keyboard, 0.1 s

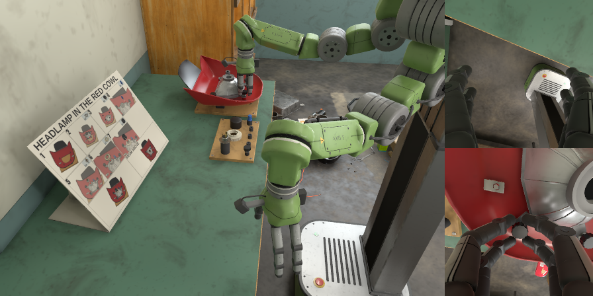R 77 671 1242, 0 100 0, -4 0 100, 8, tips 19 -12 147, 18 12 147, -18 12 147, -18 -12 147. L 103 605 462, 0 100 0, -20 0 98, 126, tips 18 74 147, 18 -74 147, -18 -74 147, -18 74 147. Base. Camera 730, -1 61 79, 100 2 0

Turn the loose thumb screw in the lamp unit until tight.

R> q1 x8 thumb 0 3 0 index 0 -4 0 middle 0 -3 0 ring 0 3 0
